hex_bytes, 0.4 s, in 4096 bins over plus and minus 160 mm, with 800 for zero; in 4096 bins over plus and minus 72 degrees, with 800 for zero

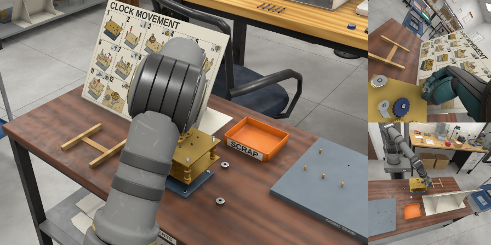R -45 580 869, 1 100 0, -35 1 94, 10, tips 12 29 104, 20 51 105, 5 51 105. Base. Camera 702, 0 57 82, 100 1 0

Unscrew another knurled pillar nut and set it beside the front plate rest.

8027FE7F88087FB7F3FFF7FB7E580480781080D80080E80E800800800
